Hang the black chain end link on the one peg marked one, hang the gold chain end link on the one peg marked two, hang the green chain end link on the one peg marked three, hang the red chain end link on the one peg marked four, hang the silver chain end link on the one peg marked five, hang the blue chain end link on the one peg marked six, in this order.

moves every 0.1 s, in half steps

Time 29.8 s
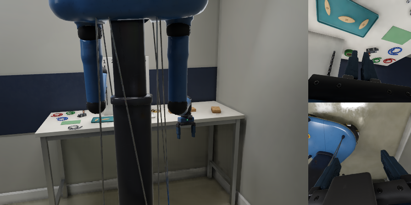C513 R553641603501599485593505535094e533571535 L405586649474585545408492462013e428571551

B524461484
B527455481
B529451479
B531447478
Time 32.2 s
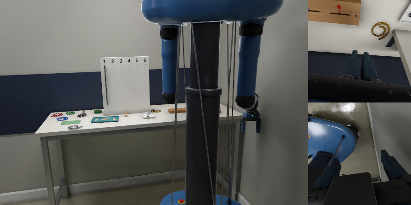C513 R660642620496599486599505512094e624571559 L527586700485586549402493481013e526571601

L466506521496448482500
L455510528496430478500
L452512531496420478500
L452512531496416478500
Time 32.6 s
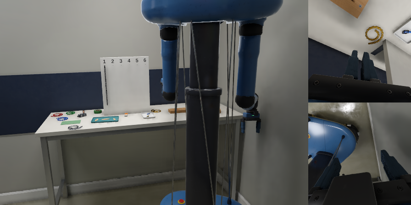C513 R660642620497599486599505512094e624571559 L520588705478589539418505444013e526570613

L450512530499412481500
L450514530499412486500
L451516528499414488500
L452520527498414490500
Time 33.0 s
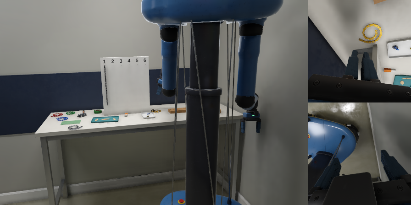C513 R660642620496599486599505512094e624571559 L507592713470594517480512403013e525567628

L457528525498414492500
L463536523497414494500
L470546518493414496500
L480554512492416498500
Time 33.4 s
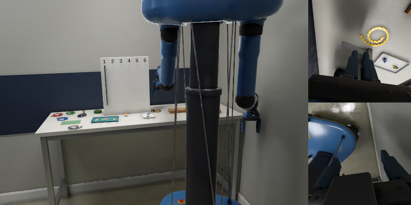C513 R660642620496599486599505512094e624571559 L499599717470595496538508408013e522560644

L490558506490422497500
L497556501488428496500
L501542498491446500500
L501526498496466500500
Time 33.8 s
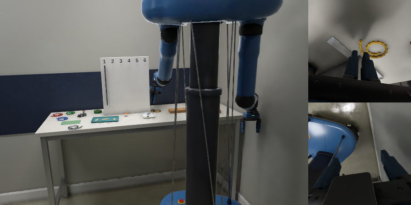C513 R660642620497599486599505512094e624571559 L497611719481594473582501443013e518551656

L501512498498484499500
L501502498500496500500
hold
hold
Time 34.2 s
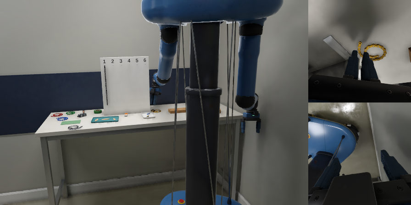C513 R660642620496599486599505512094e624571559 L498614718484594470588500452013e518550657

L496514498
L494528494
L493534492500498500500
L495532493
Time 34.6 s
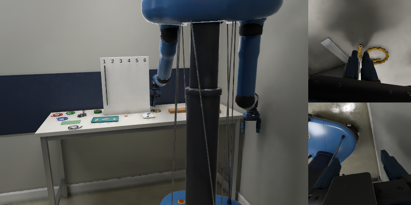C513 R660642620497599485599505512094e624571559 L496619717484594470588500453013e517550657

L497524496
L500518500
L500514500
L500510500
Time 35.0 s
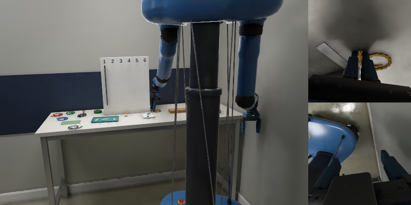C513 R660642620497599486599505512094e624571559 L496624717484594469588500453013e517549658

L500506500
hold
hold
L500498500501500498487
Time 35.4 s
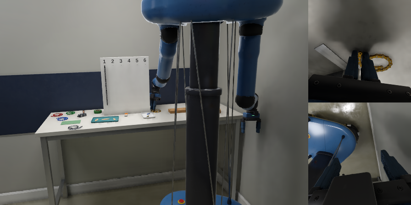C513 R660642620497599486599505512094e624571559 L496624717484594470588500453013e517549658

hold
hold
hold
hold
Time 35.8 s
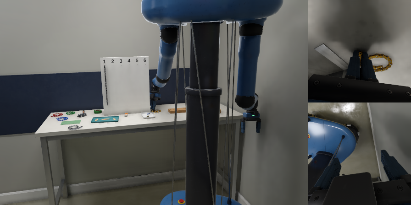C513 R660642620496599485599505512094e624571559 L496624717484594470588499453008e517549658

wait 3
L500498500
L500494500
L500484500501500503500
L502472501502502505500
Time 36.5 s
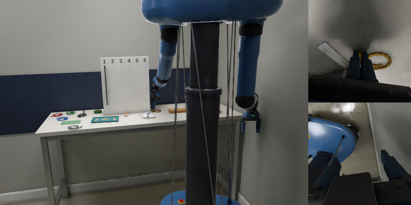C513 R660642620497599485599505512094e624571559 L496622717483594471588501453008e517550657

L509452505507506517500
L516432508512510529500
L521416507517516536500
L523404503521522536500
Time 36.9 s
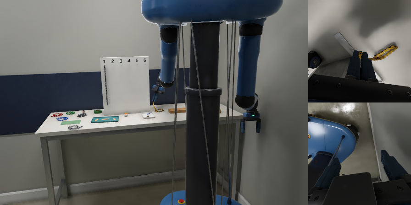C513 R660642620497599485599505512094e624571559 L500606719461591484580525446008e523556650

L523396503528528528500
L521392507532532521500
L518388509533536511500
L515386515535540503500
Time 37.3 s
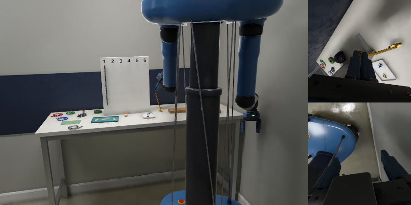C513 R660642620496599485599505512094e624571559 L504581720450585518560549437008e528563638

L514388516539544496500
L515390515540548492500
L516394508540550489500
L517400502538550488500
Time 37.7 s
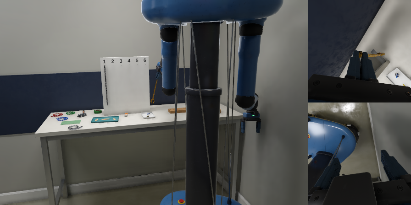C513 R660642620496599485599505512094e624571559 L508558723470576558541565436008e526566630

L520408492539550487500
L523414483538550484500
L527424471533548481500
L526434459530546477500
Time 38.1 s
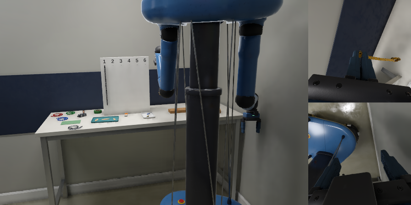C513 R660642620496599485599505512094e624571559 L514540718505558581527577442008e521568623

L520446449527544471500
L512458443520540467500
L498470436512534461500
L483478430507528454500
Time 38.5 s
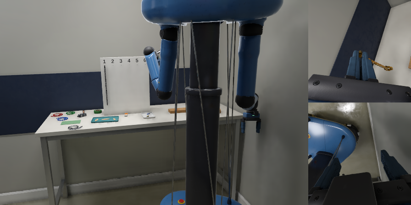C513 R660642620496599486599505512094e624571559 L515531706538543582530578446008e517570615

L461486425498520449500
L438490422492512446500
L421494426488502450500
L410498434483494455500
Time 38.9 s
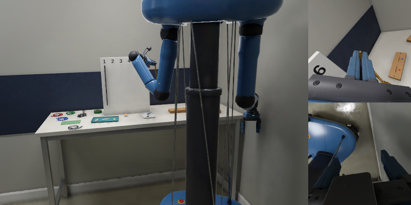C513 R660642620496599486599505512094e624571559 L501528687559525577555558440008e513570609

L402502441479488459500
L397506447474480464500
L393508454470472471500
L387510461467464473500
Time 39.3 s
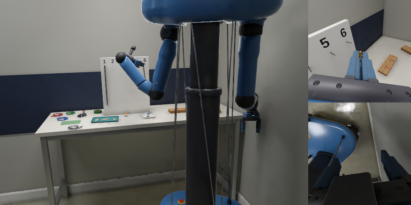C513 R660642620496599486599505512094e624571559 L481529677553525581574533441008e504569607

L383510469466454475500
L381508477465446477500
L380506488468440479500
L381506498474438484500
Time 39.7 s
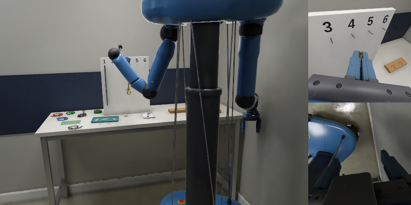C513 R660642620496599486599505512094e624571559 L452531672522540589597505474008e494566607

L392504508481440490500
L405502513486444492500
L422502515493454496500
L437500516496464498500
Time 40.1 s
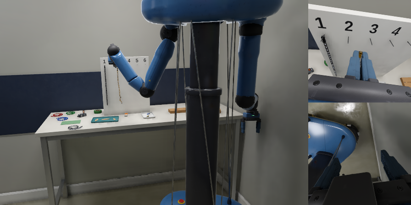C513 R660642620497599486599505512094e624571559 L434531674491547588599500510008e490564608

L454502514498474499500
L468502508500484500500
L484502505500492500500
hold
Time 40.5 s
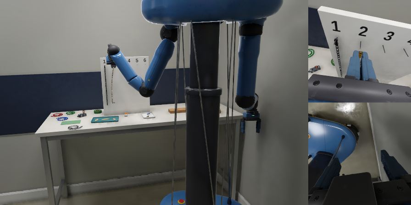C513 R660642620497599486599505512094e624571559 L428531676482547586598500520008e489563610

hold
hold
hold
hold
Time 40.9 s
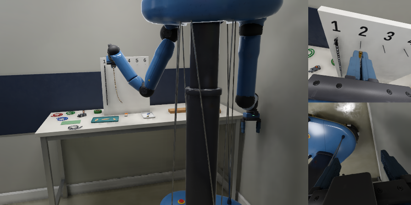C513 R660642620497599486599505512094e624571559 L428531676482547586598500521008e489563610

hold
hold
hold
hold
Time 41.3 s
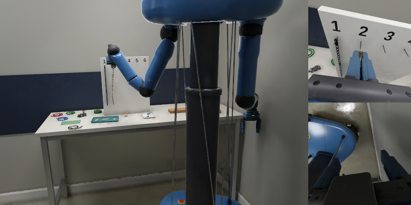C513 R660642620497599486599505512094e624571559 L428531676482547586598500521008e489563610

hold
hold
hold
hold
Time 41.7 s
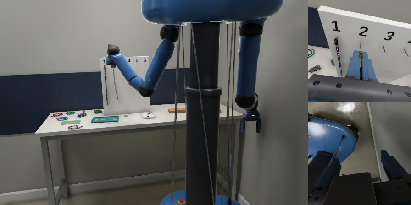C513 R660642620497599486599505512094e624571559 L428531676482547586598500521008e489563610

hold
hold
hold
L498500504
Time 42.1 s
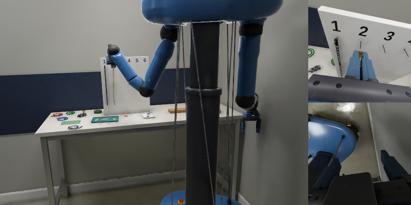C513 R660642620497599486599505512094e624571559 L428531676482547586598500521008e489563610

L499502506
L498502508
L498502508
L499502506
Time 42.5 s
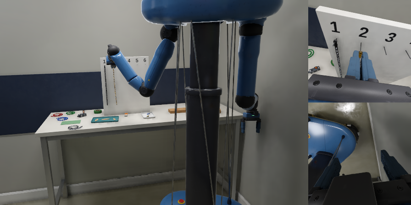C513 R660642620497599485599505512094e624571559 L427532678482547586598500521008e489563611

L499500506
L499500506
L499500506
hold
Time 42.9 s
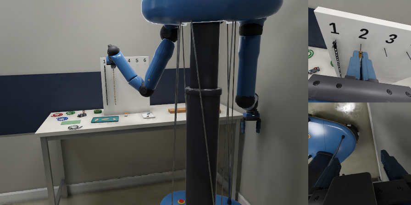C513 R660642620497599486599505512094e624571559 L427532679482547586598500521008e489563611

L499500506
L498500508
L498502508
L497502510
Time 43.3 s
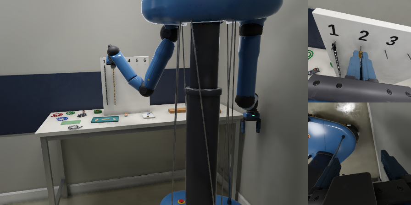C513 R660642620497599486599505512094e624571559 L427532681482547586598500521008e489563612

L498502512
L498502512
L499502511
L498502508
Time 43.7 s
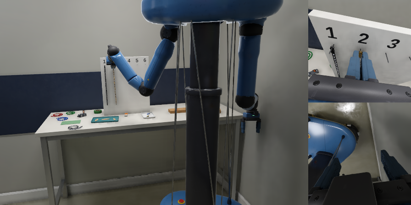C513 R660642620497599486599505512094e624571559 L426533683482547586598500521008e489563613

hold
hold
hold
hold
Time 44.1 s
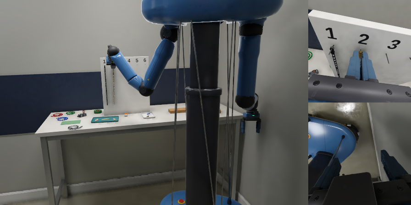C513 R660642620497599486599505512094e624571559 L426533684482547586598500521008e489563613

hold
hold
hold
hold
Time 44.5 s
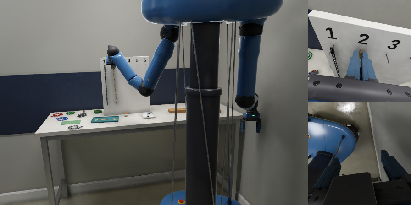C513 R660642620497599486599505512094e624571559 L426533684482547586598500521008e489563613

hold
hold
hold
hold
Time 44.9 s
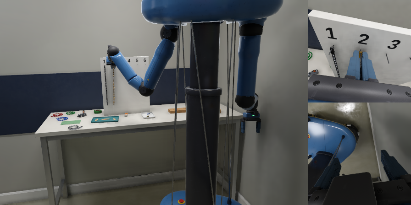C513 R660642620497599486599505512094e624571559 L426533684482547586598500521008e489563613

hold
hold
hold
hold
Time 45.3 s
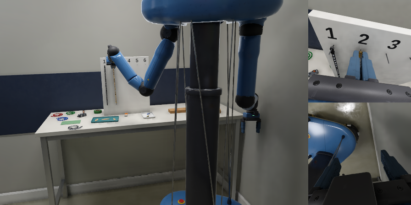C513 R660642620497599486599505512094e624571559 L426533684482547586598500521008e489563613

hold
hold
hold
hold
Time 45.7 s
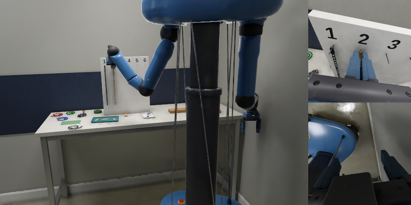C513 R660642620497599486599505512094e624571559 L426533684482547586598500521008e489563613

hold
L500500500500500500514
L500500500500500500513
hold
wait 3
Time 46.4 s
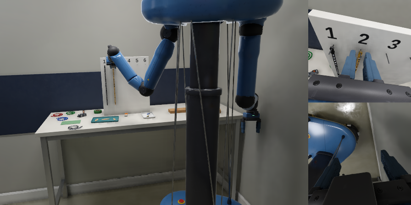C513 R660642620497599486599505512094e624571559 L426533684482547586598500521021e489563613

hold
L502498496
L503498490
L505496478
L507496465499502502500
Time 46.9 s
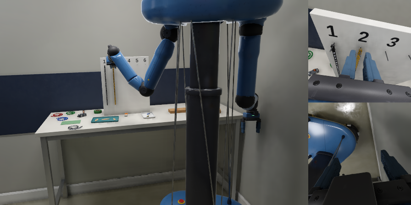C513 R660642620497599485599505512094e624571559 L427533682482547586598500521021e489563612

L504500454492506511500
L498508449485514524500
L487524452473526542500
L474540459461538556497
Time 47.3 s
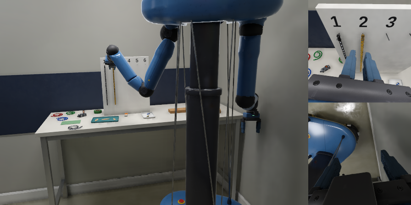C513 R660642620496599486599505512094e624571559 L427534672482552584598515512021e488563609

L464552470455544560500
L457560479454548557500
L450566487455552555500
L446570494455554551496
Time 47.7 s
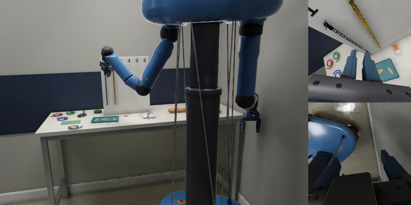C513 R660642620496599486599505512094e624571559 L418546666482570569579553468018e484561610

L445574500454558548500
L444576504455562546500
L443576508455564542500
L444574511455566537500
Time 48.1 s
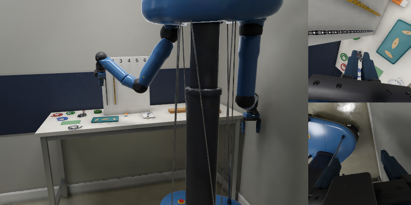C513 R660642620496599486599505512094e624571559 L404565666482586549525552418014e479557615

L444572511456568536500
L447570510456570531500
L450568509458570528500
L454562510462568525500
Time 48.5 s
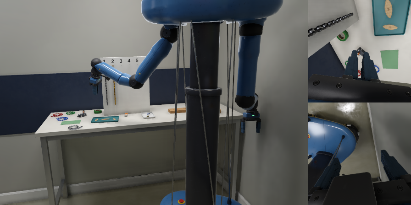C513 R660642620496599486599505512094e624571559 L394579668482594531475526407014e473551622

L465546506470554518500
L479528505479534509500
L490512502490516506500
L497502501
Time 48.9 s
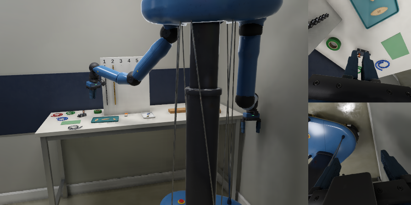C513 R660642620497599485599505512094e624571559 L387589669481597518441503419014e469547625

hold
L500498500500500500500
hold
B499501500
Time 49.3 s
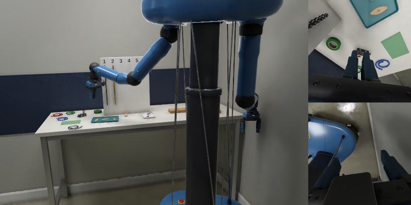C513 R660642620497599486599505512094e624571559 L387588669481596518441503419014e469547625

B497503499
B494505497
B492506496
B490507496
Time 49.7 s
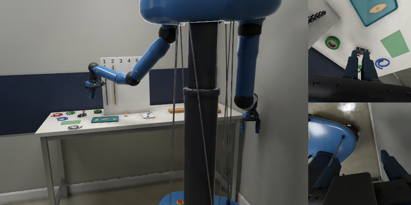C513 R657642617496599485599505511094e621571557 L385588669481596518440503420014e467547625

B488509495
L500500500 B486511494
B484513493
B482515492
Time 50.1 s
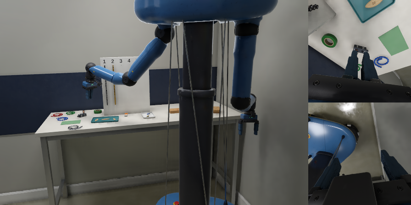C513 R652642611496599486599505509094e615571552 L381588668481596518439503421014e462547622

B479516491
B478517491
B476519490
B474521489
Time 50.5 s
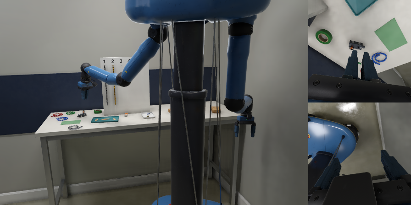C513 R642642601496599486600505506094e604571543 L373588666481596519436503423014e454547618

B472522488
B471523488
B470524487
B468526486
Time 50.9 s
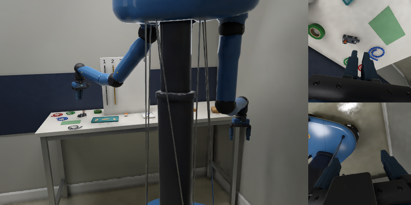C513 R629642588495599486600505502094e589571533 L363588665482596520433503426014e442547613

B467527485
B465528485
B464528485
B463529484
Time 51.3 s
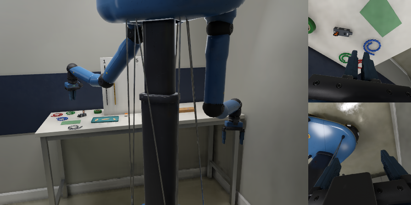C513 R614642574494599486600505497094e572571521 L351588663483596520430503429014e428547608

B463530484
B462531484
B461531483
B460532482
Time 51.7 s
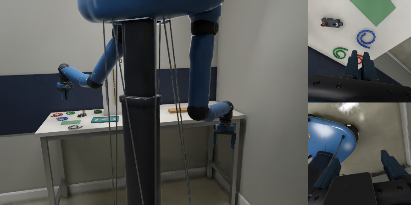C513 R598642562494599486600505493094e551571509 L340588662484596521427503432014e412547603

B460532483
B459533483
B459533482
B459533482
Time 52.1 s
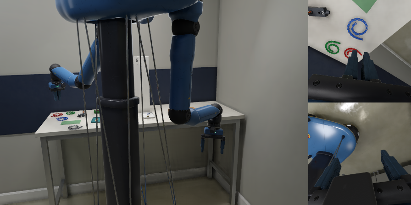C513 R576642545493599487599505486094e529571497 L325588662486596522423503437014e395547599

B460532483
B459533483
B460533482
B460532482
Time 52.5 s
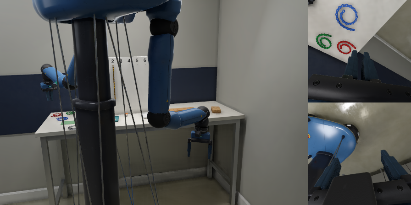C513 R556642532492599487598505481094e506571487 L311588662487596523419503441014e378547596

B461531483
B461531484
B462531484
B463530484
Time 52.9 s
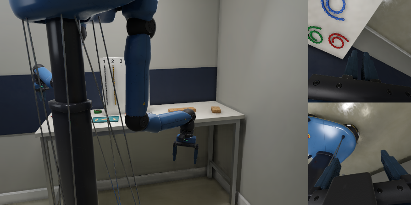C513 R536642521492599488597505476094e483571478 L298588663488596524416503445014e361547593

B464529484
B465528485
B466527485
B467526486
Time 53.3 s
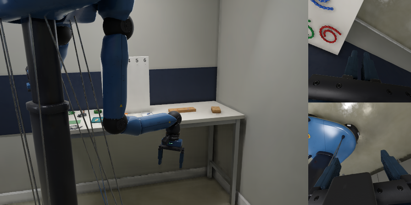C513 R517642512491599488596505471094e462571471 L286588665489596524414503449014e346547592

B468525486
B470524487
B472522488
B474521489
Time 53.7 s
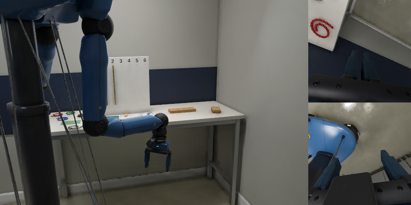C513 R501642504491599488595505468094e444571466 L276588667490596525412503453014e333547591

B475520489
B477519490
B479517491
B480515492
